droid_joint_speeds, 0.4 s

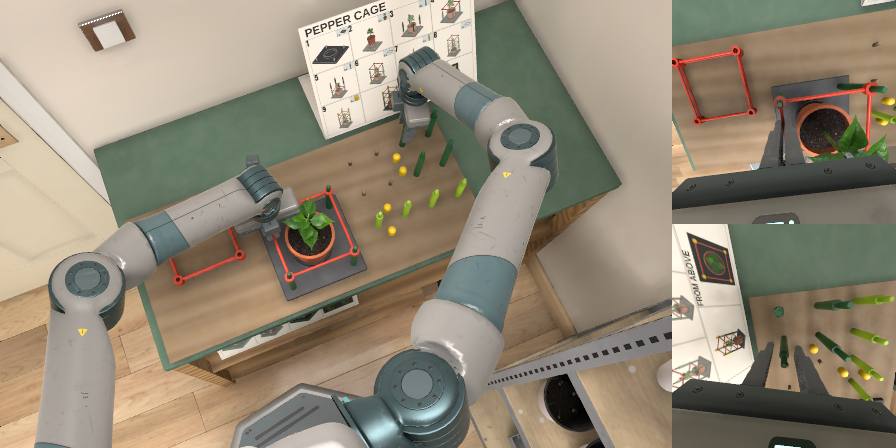R joints 65 61 -95 61 -87 60 -65, 583 -634 95, 0 0 -100, -91 42 0, 38. L joints 78 -19 -114 63 88 -67 75, 521 -236 133, 0 0 -100, -17 -98 0, 5. Torso joints 911. Base. Camera 114 -140 1428, 26 -16 -95, -54 -84 0

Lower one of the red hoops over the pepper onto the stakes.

[-0.01, -0.01, 0.00, -0.03, 0.02, 0.01, -0.02, 0.98, -0.01, -0.01, 0.00, -0.03, 0.01, -0.01, -0.03, 0.85, 0.000, 0.000, 0.000, 0.000]
